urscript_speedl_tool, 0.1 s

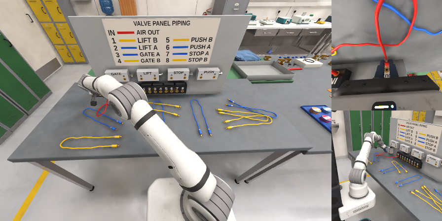R -398 524 638, -2 85 53, -100 0 -4, 13. Base. Head -3 46. Camera 597, 0 72 70, 100 0 0

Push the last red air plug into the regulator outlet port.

speedl(in_tool([-0.054, -0.012, 0.029, 0.00, 0.04, 0.00]), a=5)
rq_move(255)
set_base([0.000, 0.000, 0.00])
set_head([0.00, 0.00])
